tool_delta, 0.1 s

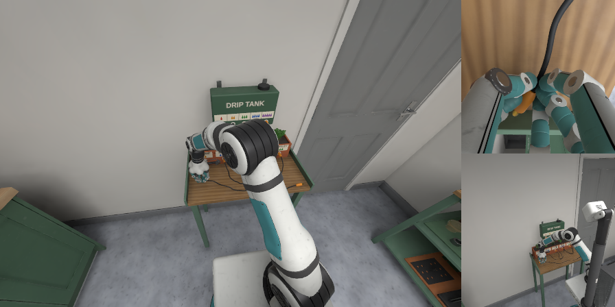R -165 686 522, -4 100 -4, -68 -5 -74, 5, tips 0 -16 148, 14 -3 147, 4 3 148, -4 10 151, -23 -9 146. Base. Camera 732, 0 68 73, 100 0 0

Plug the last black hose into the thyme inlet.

R494493499502496517495t500507497i493502496m494495496r506486493l505504498 B500500500
